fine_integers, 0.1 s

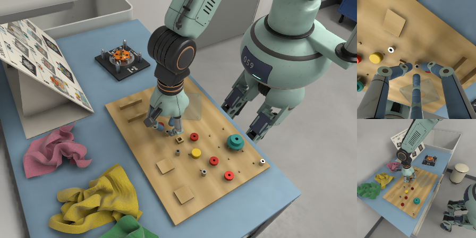R 507 115 48, 0 0 -100, 0 -100 0, 21, tips 0 -18 146, 17 9 147, -16 9 146. Base. Camera 739 479 606, -38 -52 -77, -85 53 6
50678,11462,4769,31393,-30,38,2111,0,-1846,14617,1650,934,14681,-1583,907,14615,0,0,0

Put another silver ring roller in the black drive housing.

50678,11463,4468,31398,-18,42,2064,0,-1854,14617,1645,920,14685,-1529,864,14610,3,1,0
